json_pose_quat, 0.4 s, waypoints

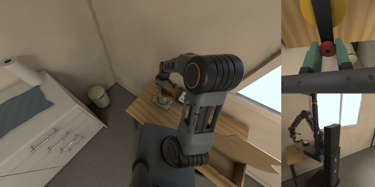R 464 132 203, 0 0 -100, -92 38 0, 29. Base. Head 13 58. Camera 7 182 782, 52 12 -85, 23 -97 0
{"arm": {"position": [0.464, 0.132, 0.203], "rotation": [0.001, -0.557, 0.831, 0.003], "gripper": 0.029}, "base": [0.000, 0.000, 0.000], "head": [0.228, 1.007]}

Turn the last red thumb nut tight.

{"arm": {"position": [0.464, 0.132, 0.202], "rotation": [0.000, -0.321, 0.947, 0.002], "gripper": 0.044}}
